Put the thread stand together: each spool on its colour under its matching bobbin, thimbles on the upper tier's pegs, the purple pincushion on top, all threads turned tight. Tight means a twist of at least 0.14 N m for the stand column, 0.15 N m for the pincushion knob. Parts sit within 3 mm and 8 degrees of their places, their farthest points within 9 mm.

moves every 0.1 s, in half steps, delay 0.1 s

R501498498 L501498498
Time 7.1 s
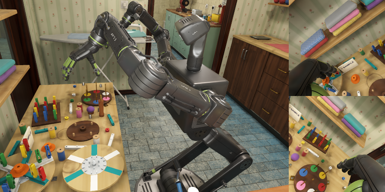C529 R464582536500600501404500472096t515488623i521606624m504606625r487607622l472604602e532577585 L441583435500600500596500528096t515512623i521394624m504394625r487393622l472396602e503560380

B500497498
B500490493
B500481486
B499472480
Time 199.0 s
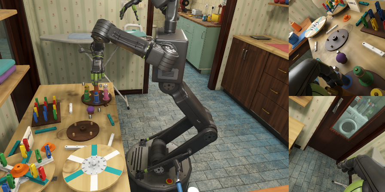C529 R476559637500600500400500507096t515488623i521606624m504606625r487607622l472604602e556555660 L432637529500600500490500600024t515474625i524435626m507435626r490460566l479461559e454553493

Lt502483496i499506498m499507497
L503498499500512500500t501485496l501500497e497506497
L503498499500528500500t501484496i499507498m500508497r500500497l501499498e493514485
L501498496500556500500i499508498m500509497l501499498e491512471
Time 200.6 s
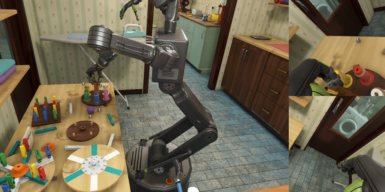C529 R476559637500600500400500507096t515488623i521606624m504606625r487607622l472604602e556555660 L432637529500600499582499443020t516471624i523436625m506436625r490458556l478458551e459551447

L499498497502552501500
L499498497501536498500
L499500497501530498500
L499498496501528498500e505472523
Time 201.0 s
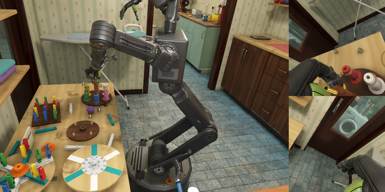C529 R476559637500600500400500507096t515488623i521606624m504606625r487607622l472604602e556555660 L432637529500600499554499416020t516471624i523436625m506436625r490458556l478458551e461544449

L499498497500528500500t498486496m500507497r500499500
L498498499501532503500e493538472
L498498499502542501500e487592440
L498498499501550498500e486616442
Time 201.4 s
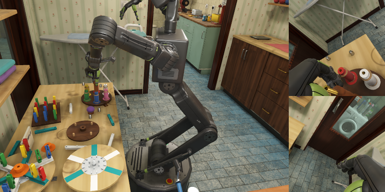C529 R476559637500600500400500507096t515488623i521606624m504606625r487607622l472604602e556555660 L432637529499600500532500405020t515471624i523437625m506436625r490457556l478458551e460552444

L498498499500554500500e487612464
L500498500500560500500e489602483
L498498499500578500500e480592516
Re503494497 L498496499500596500500
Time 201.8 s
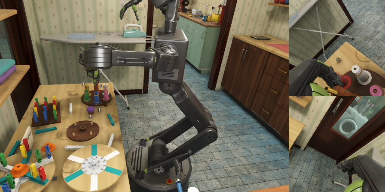C529 R476559637500600501400500507096t515488623i521606624m504606625r487607622l472604602e556555660 L432637529500600499496499400020t515471624i523437625m506436625r490457556l478458551e458569440

L498498499503602499500
L500496500501604498500e468522584
L500496500500604500500
L500496500500604500500e476500598
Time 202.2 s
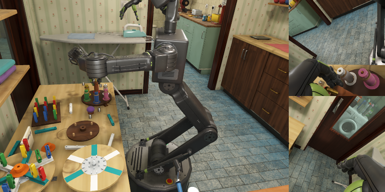C529 R476559637500600501400500507096t515488623i521606624m504606625r487607622l472604602e557554659 L432637528500600500422500437020t515471624i523437625m507436625r490457556l478458551e450580458

L500496500500604500500e482486600
L502496501499604502500
L502496501497602501500
L502496501497602501500e500486572
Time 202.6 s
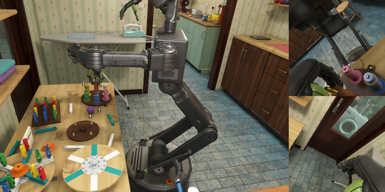C529 R476559637500600501400500507096t515488623i521606624m504606625r487607622l472604602e557554659 L432637529500600501400500500020t515471624i523436625m507436625r490457556l478458551e448579473

L502496501497604501500
L502496501497598501500t498490497i500504499m500505498e504468550
L503496499498578499500t500498500i500501500m500501500e505466529
L503496499498552499500t500502500i500499500m500499500
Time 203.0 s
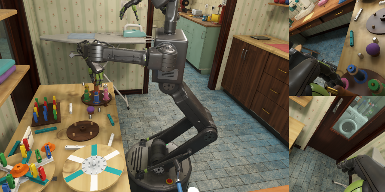C529 R476559637500600501400500507096t515488623i521606624m504606625r487607622l472604602e557554659 L432637529500600500428500569020t515471624i524436625m507435625r490457556l478458551e448574485

L503496499499526502500t500504500i499497500m500497500
L501496498499508502500t499507500i499494500m500493500r500501501l500500501
Lt500509500i500491500m500491500r500502503l501502503
Lt500506500m500493500r500501503l500501503
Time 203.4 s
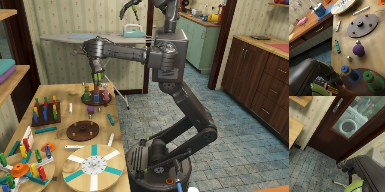C529 R476559637500600501400500507096t515488623i521606624m504606625r487607622l472604602e557554660 L432637529500600500447500585031t515476624i523431625m507430625r490457557l478458551e449572487

Lt500503500i500496500m500497500r500502506l501502505
L501498496500496500500r500500504l500501503
L501500496500480500500r500500504
L501500496500458500500r500500502l500500502e499508496
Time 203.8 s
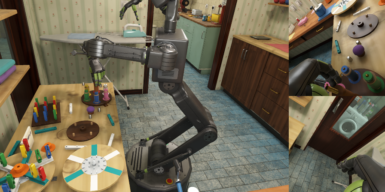C529 R476559637500600500400500507096t515488623i521606624m504606625r487607622l472604602e557554660 L432637529500600500446500584040t515481624i523425625m507426625r490459562l479460556e449572487

L501500496500426500500r500500502
L501498496499402502500r500500502e497514465
L503498499502394501500r500500502l500500502
L503498499502392501500r500501501e501504430
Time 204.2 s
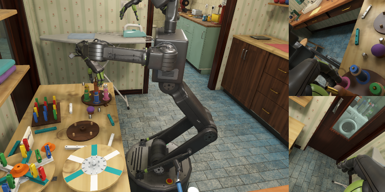C529 R476559637500600500400500507096t515488623i521606624m504606625r487607622l472604602e557554659 L432637529500600500407500536040t515481624i523425625m507426625r490459565l478460558e448576479

L501500496500392500500r500501501
L501498496500392500500e511498407
L503496499502392501500
L503498499502392501500e524490402
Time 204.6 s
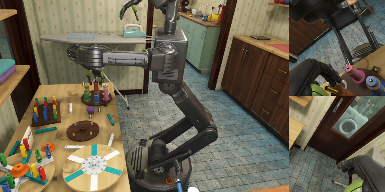C529 R476559637500600500400500507096t515488623i521606624m504606625r487607622l472604602e557554659 L432637529500600499411500455040t515481624i523425625m507426625r490460566l478460559e450575459

L503500497502392501500
L503498497501396503500e535464417
L503498499502406501500
L503498499500412500500
